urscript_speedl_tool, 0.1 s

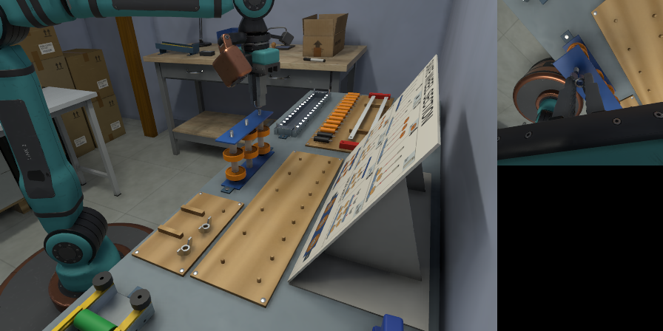R 8 244 753, 0 100 -1, 64 -1 -77, 14. Camera 397, -3 49 87, 100 6 0

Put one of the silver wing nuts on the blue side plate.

speedl(in_tool([0.000, 0.000, 0.000, 0.00, 0.00, 0.00]), a=5)
rq_move(237)
